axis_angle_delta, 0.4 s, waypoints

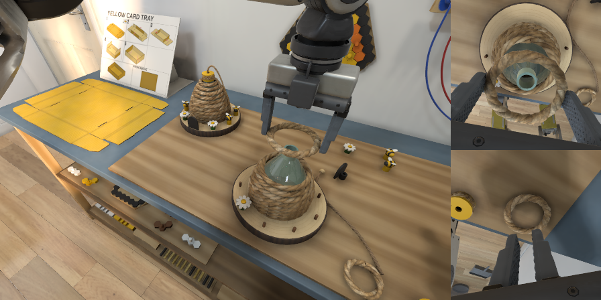R 251 -370 97, -24 -9 -97, 36 -93 0, 16. L 422 -51 199, 0 0 -100, -33 -95 0, 91. Base. Head 10 42. Camera 122 15 421, 73 13 -67, 18 -98 0

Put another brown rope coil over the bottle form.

right position: -0.8 -0.4 -3.5; gripper: 8.1
left position: 0.0 0.0 -3.4; gripper: 8.3
base: 0.0 0.0 0.0
